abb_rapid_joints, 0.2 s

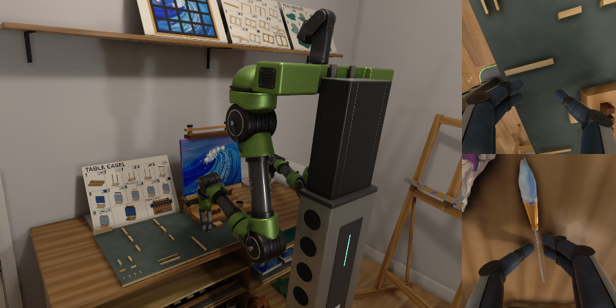R joints 20 13 85 24 -64 149, 583 -352 17, -1 8 -100, -99 -15 0, 13, tips 0 -17 145, 12 13 146, -12 14 147. L joints -3 -24 133 11 -71 163, 368 187 85, 0 0 -100, 94 -34 0, 49, tips 0 34 145, 12 -32 146, -12 -32 146. Torso joints 610. Base. Camera -618 842 773, 75 -59 -29, -60 -79 6
T_ROB_R: MoveAbsJ [20.2,12.6,84.7,24.0,-64.2,148.7], vmax, fine, tool0;
T_ROB_R: g_MoveTo 13.1;
T_ROB_R: Set_thumb [0.0,-16.5,145.0];
T_ROB_R: Set_index [11.5,12.9,145.6];
T_ROB_R: Set_middle [-11.5,14.5,146.6];
T_ROB_L: MoveAbsJ [-2.8,-23.6,132.5,11.4,-70.6,162.9], vmax, fine, tool0;
T_ROB_L: g_MoveTo 48.7;
T_ROB_L: Set_thumb [0.0,33.6,145.3];
T_ROB_L: Set_index [11.5,-32.2,146.3];
T_ROB_L: Set_middle [-11.5,-32.3,146.2];
Set_torso [609.8];
Set_base [0.0,0.0,0.0];

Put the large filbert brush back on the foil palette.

T_ROB_R: MoveAbsJ [20.2,12.6,84.6,24.1,-64.2,148.7], vmax, fine, tool0;
T_ROB_R: g_MoveTo 24.6;
T_ROB_R: Set_thumb [0.0,-23.0,145.0];
T_ROB_R: Set_index [11.5,21.8,146.6];
T_ROB_R: Set_middle [-11.5,19.4,146.6];
T_ROB_L: g_MoveTo 48.9;
T_ROB_L: Set_thumb [0.0,33.8,145.3];
T_ROB_L: Set_index [11.5,-32.5,146.3];
T_ROB_L: Set_middle [-11.5,-31.8,146.3];
